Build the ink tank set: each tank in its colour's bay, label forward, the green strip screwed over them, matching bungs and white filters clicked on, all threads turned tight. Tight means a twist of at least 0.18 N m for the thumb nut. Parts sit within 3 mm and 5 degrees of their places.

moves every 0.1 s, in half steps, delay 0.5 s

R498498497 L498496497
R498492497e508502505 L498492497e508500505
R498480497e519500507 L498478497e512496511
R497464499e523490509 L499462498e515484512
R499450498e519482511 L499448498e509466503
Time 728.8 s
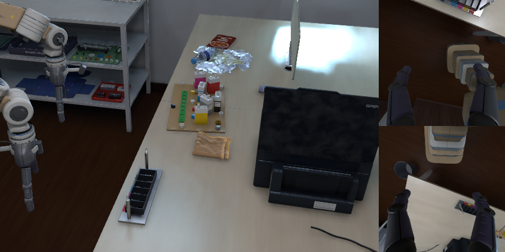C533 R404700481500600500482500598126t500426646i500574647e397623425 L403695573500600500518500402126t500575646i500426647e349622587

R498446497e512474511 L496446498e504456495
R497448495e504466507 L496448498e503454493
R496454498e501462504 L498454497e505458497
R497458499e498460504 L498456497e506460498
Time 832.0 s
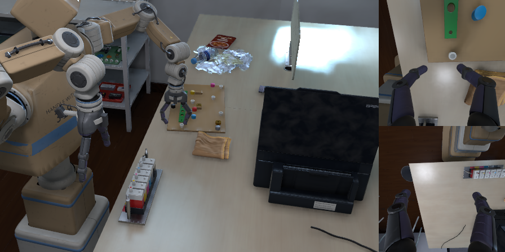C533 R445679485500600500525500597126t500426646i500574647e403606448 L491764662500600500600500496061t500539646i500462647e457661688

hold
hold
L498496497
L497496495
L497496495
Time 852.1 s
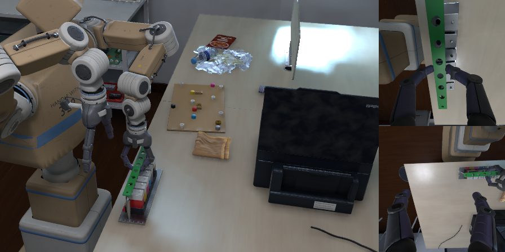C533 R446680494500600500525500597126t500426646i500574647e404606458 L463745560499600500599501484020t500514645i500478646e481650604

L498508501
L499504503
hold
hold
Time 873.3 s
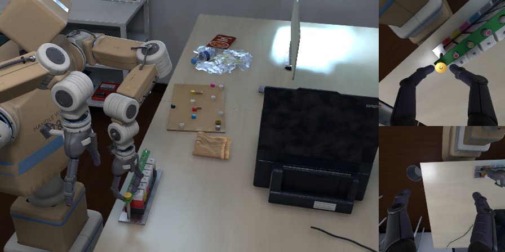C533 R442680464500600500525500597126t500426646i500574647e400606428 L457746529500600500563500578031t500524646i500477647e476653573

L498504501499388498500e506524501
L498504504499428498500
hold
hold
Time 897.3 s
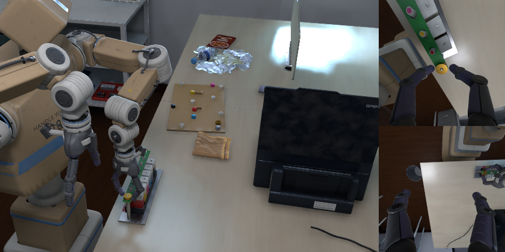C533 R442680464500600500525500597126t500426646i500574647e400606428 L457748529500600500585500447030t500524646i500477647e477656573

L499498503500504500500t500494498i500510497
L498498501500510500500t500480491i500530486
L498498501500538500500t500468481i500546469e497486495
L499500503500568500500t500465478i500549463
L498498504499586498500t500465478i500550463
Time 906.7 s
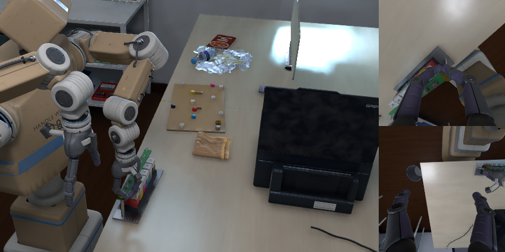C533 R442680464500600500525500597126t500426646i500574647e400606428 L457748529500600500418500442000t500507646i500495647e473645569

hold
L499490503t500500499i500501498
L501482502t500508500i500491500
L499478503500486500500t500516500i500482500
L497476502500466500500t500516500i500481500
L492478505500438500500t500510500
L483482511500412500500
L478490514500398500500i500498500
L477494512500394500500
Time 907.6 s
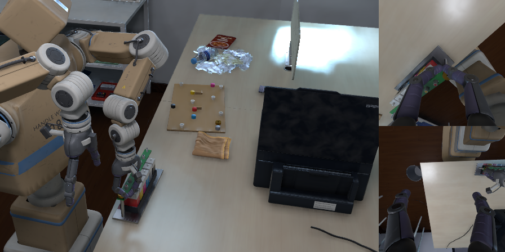C533 R442680464500600500525500597126t500426646i500574647e400606428 L458747529500600500418500442000t500510646i500494646e473643570

L480498510500394500500
L487500509500392500500
L493500504500392500500e503514501
L497502502500392500500
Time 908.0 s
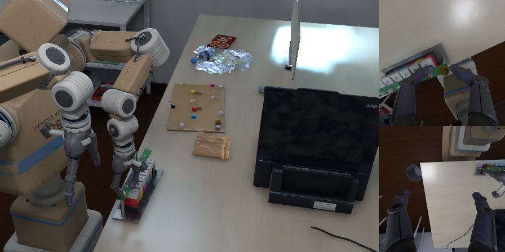C533 R442680464500600500525500597126t500426646i500574647e400606428 L456743530500600500450500414032t500525646i500476646e474643572

L498504501500398500500
L498510504500402500500e502508499
L499514503500424500500e497504495
L499516503500452500500e497510495
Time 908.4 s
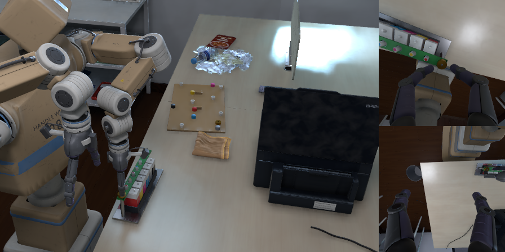C533 R442680464500600500525500597126t500426646i500574647e400606428 L452742532500600500525500403033t500525646i500476646e476648573

L498516504500478500500
L498512504
L498506501
L498500501
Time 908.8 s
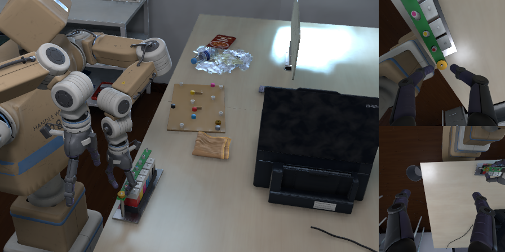C533 R442680464500600500525500597126t500426646i500574647e400606428 L452744532500600500585500447033t500525646i500476646e476651573

hold
hold
hold
hold
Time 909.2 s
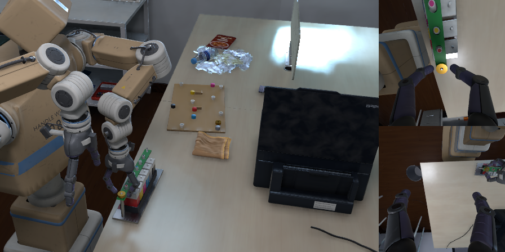C533 R442680464500600500525500597126t500426646i500574647e400606428 L452748532500600500594500467033t500525646i500476646e476653572

hold
Lt500495500i500504500
L501498502500502500500
Lt500495500i500504500
L498498501500504500500t500495500i500504500
Lt500495500i500504500
L498498501500504500500t500495500i500499500
L499500503500504500500t500485493i500523490
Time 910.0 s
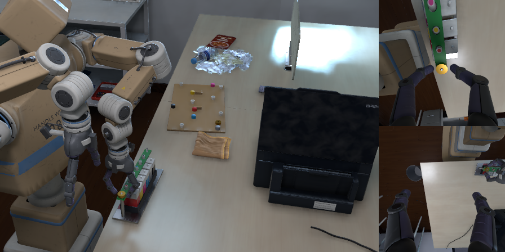C533 R442680464500600500525500597126t500426646i500574647e400606428 L452748532500600500594500467031t500524646i500476646e476653572

L498500504500504500500t500470482i500544472
Lt500460471i500556454
Lt500461472i500554455
Li500554456
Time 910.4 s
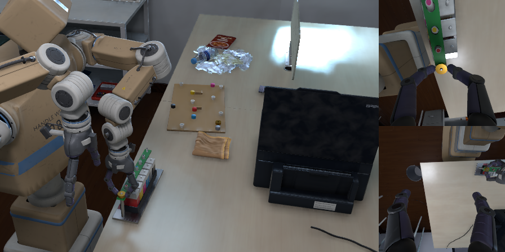C533 R442680464500600500525500597126t500426646i500574647e400606428 L452748532500600500593500464022t500518646i500480647e476653572

hold
L497498502t500462473
hold
hold
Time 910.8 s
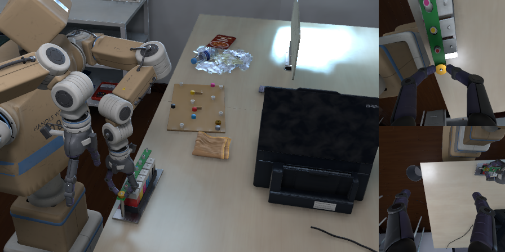C533 R442680464500600500525500597126t500426646i500574647e400606428 L452748532500600500593500462017t500515645i500482645e476653572

hold
L497498502499518498500
L497498502499532498500
L498500504500526500500
hold
L494498499
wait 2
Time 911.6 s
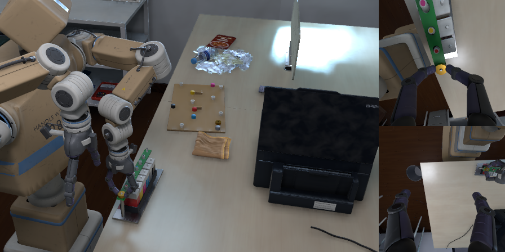C533 R442680464500600500525500597126t500426646i500574647e400606428 L452749532500600500590500455017t500515645i500481645e476653572

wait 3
Lt500479489i500533483
L494496499t500499500i500501500
Lt500502500i500498500
Lt500503500i500497500
hold
Li500499500
hold
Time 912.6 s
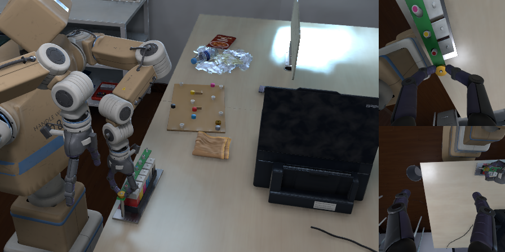C533 R442680464500600500525500597126t500426646i500574647e400606428 L453749532500600500586500448016t500515644i500482645e476652572

hold
L499496503
L497494502
hold
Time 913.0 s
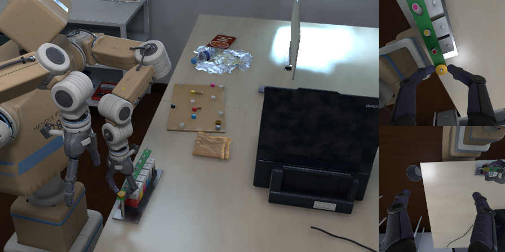C533 R442680464500600500525500597126t500426646i500574647e400606428 L452748532500600500586500448024t500519645i500479646e475652572

Li500501500
L499498503
hold
Lt500499499
L503484508500496500500t500500499i500499500
L510462515500490500500
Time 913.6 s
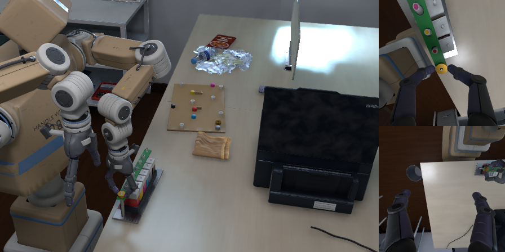C533 R442680464500600500525500597126t500426646i500574647e400606428 L452748532500600500586500448024t500519645i500479646e475652572

L527458535500476500500t500502500
L551474560498458501500t500504501i500498500
L565492577498444501500t500504502
L570502581500436500500t500504502i500498501
L571506583502430499500
L570512581502424499500e516508590
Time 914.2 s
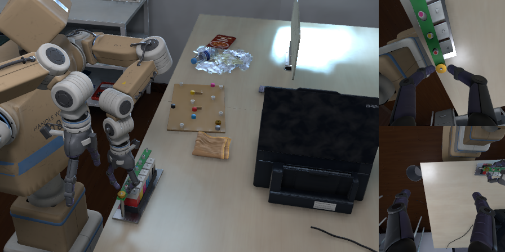C533 R442680464500600500525500597126t500426646i500574647e400606428 L454743533500600500588500453024t500519644i500478646e476650574

L567518581500418500500e508510586
L570522581500412500500e503520586
L570524581500412500500e498524582
L566526579500412500500
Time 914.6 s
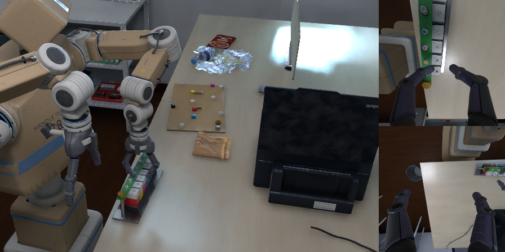C533 R442680465500600500525500597126t500426646i500574647e400606428 L468742549500600499600500494031t500524646i500476646e483649592

L566524576502410499500
L567526578502410499500
L568526580500410500500
L567526578500414500500
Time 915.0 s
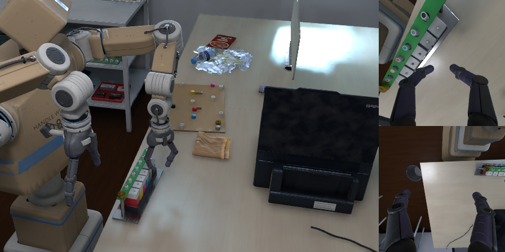C533 R442680464500600500525500597126t500426646i500574647e400606428 L483747566500600499585501553032t500525646i500476647e485651611

L567526578502416499500
L566526576501422497500
L566524576501426497500
L565524575501432497500e502518496
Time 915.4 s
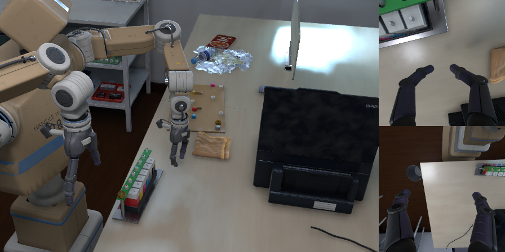C533 R442680465500600500525500597126t500426646i500574647e400606428 L498753583499600500534501594032t500525646i500476647e483657626

L557522566502440499500
L549516554501448497500
L529510534501464497500
L511502514
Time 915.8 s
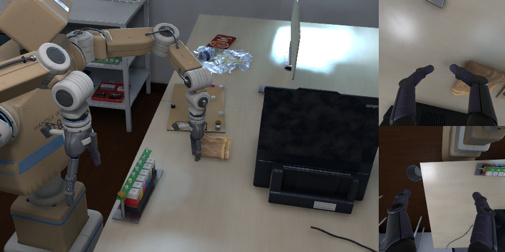C533 R442680465500600500525500597126t500426646i500574647e400606428 L513759600499600499474500596032t500525646i500476647e481663634

hold
hold
L497496499500500500500
hold
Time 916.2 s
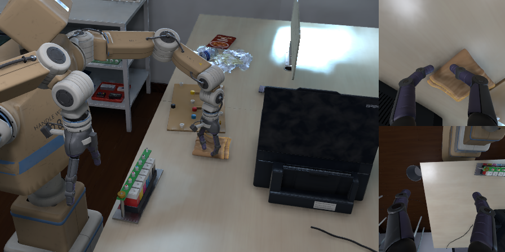C533 R442680465500600500525500597126t500426646i500574647e400606428 L525764613500600499436500577032t500525646i500476647e481667633

hold
B500503500
B499512500
B498524500
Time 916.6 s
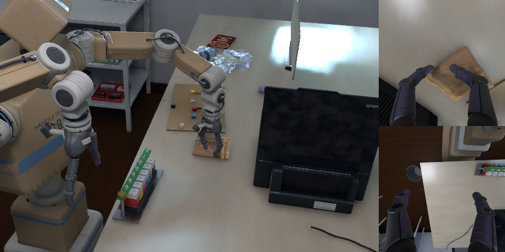C533 R442679465500600500525500597126t500426646i500574647e400606428 L525764614500600500433500575032t500525646i500476647e481668632

B497537500
B497549499
B496557499
B496560500
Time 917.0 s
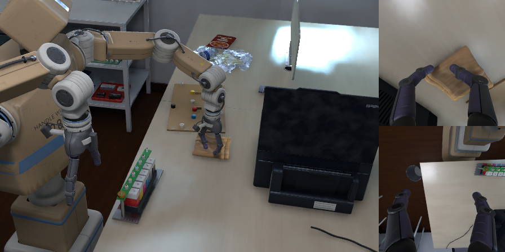C533 R442680465500600500525500597126t500426646i500574647e400606429 L526764615500600500433500574032t500525646i500476647e481668633

B496562500
B496561500
B495557500
B496552500
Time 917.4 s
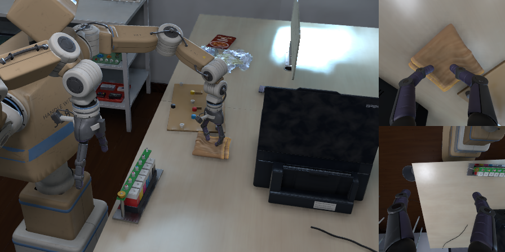C533 R445679482500600500525500597126t500426646i500574647e403606443 L529764631500600500433500575032t500525646i500476647e484668647

B497543499
B498530499
B499517500
hold
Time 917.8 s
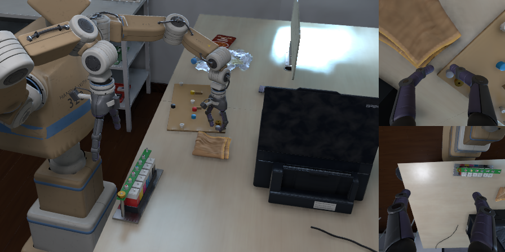C533 R450679508500600500525500597126t500426646i500574647e407606468 L534764657500600500433500575032t500525646i500476647e489668672

hold
hold
hold
hold
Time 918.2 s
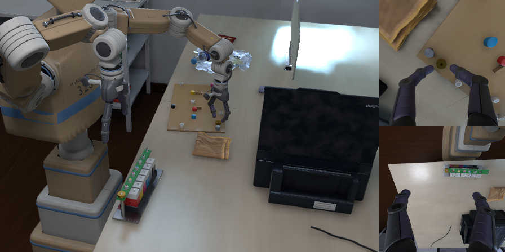C533 R453679525500600500525500597126t500426646i500574647e410606486 L537765673500600499434500575032t500525646i500476647e492668690

hold
hold
hold
hold
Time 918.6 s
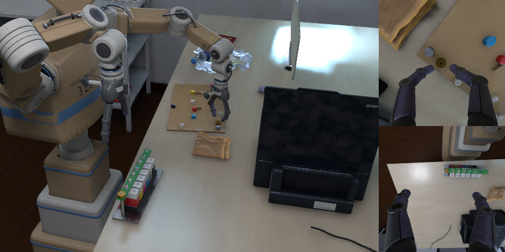C533 R453680524500600500525500597126t500426646i500574647e410606488 L537764673500600500434500575032t500525646i500476647e493668692

hold
hold
hold
hold
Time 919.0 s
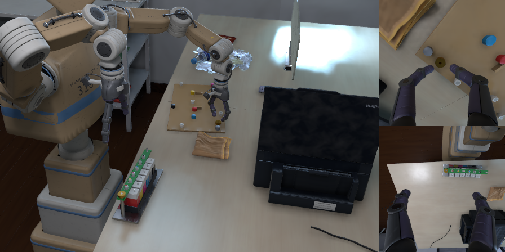C533 R453680525500600500525500597126t500426646i500574647e410606488 L537764674500600500434500575032t500525646i500476647e493668692

L496496498
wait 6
L495510496
L496524493
L497524495
L497516499
L497506499
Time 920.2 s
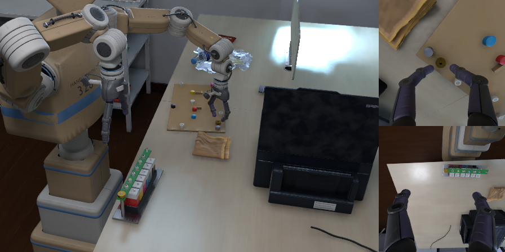C533 R453680525500600500525500597126t500426646i500574647e410606488 L536764673500600500434500575032t500525646i500476647e493668692

L497500499
hold
hold
Lt500495500i500506500
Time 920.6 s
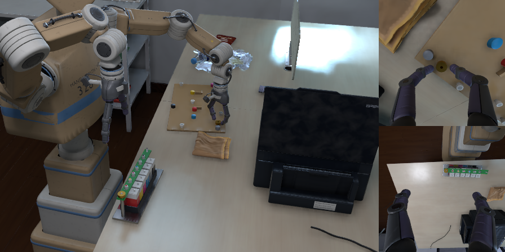C533 R453680525500600500525500597126t500426646i500574647e410606488 L536768673500600500434500575032t500525646i500476647e493670690

L497498499502502499500
L497498499502504499500t500495500
L497496499500504500500t500495500i500506500
Lt500498499i500503499
L498496501500504500500t500496498i500508497
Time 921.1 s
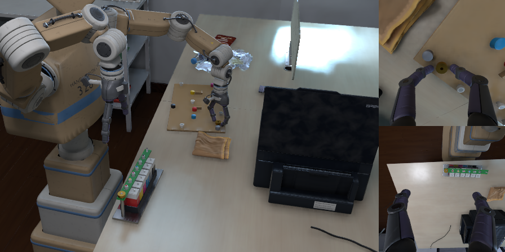C533 R453680525500600500525500597126t500426646i500574647e410606488 L536770672500600500434500575032t500525646i500476647e493671690

L497496499
L496490498500502500500t500494499i500508498
L490472492500502500500t500494499
L481454481500502500500
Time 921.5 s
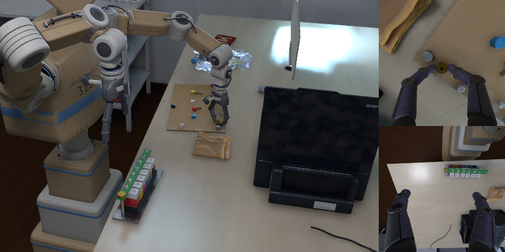C533 R453680525500600500525500597126t500426646i500574647e410606488 L536770672500600500435500576023t500520646i500480647e493671690

L461452458500504500500
L443460434500504500500
L434468424500506500500
L433472422500506500500e506486487
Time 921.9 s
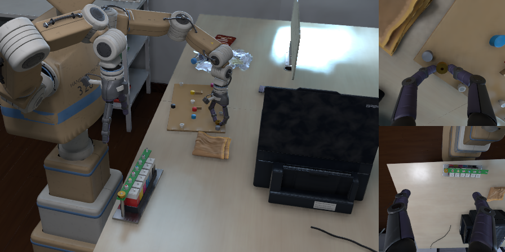C533 R453680525500600500525500597126t500426646i500574647e410606488 L536769672500600500437500577021t500520646i500482646e493671690

L430472422498506501500
L430474422499508503500
L433474422499508503500e516482454
L432474420500508500500e516472444
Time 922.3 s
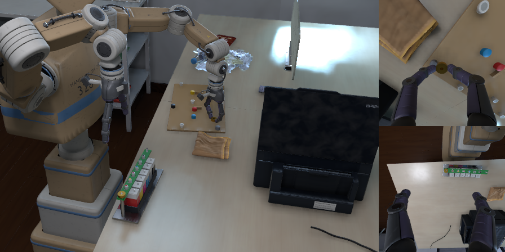C533 R453679525500600500525500597126t500426646i500574647e410606488 L529761664500600500439500579021t500519646i500481647e492666694

L432474425500508500500e515466438
L431474423499508503500e511474433
L431474423499508503500e508476428
L434474424500508500500e505474423
